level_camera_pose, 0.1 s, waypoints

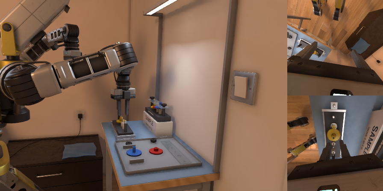R -92 275 1001, 0 100 0, 86 0 51, 29. L -341 104 1021, 0 100 0, -60 0 80, 110. Base. Camera 1168, 1 18 98, 100 -3 0
R477569500500600500586500551029 L415526505500600500440500580110 B500500500

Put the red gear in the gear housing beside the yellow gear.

R483566491500600500585500553029
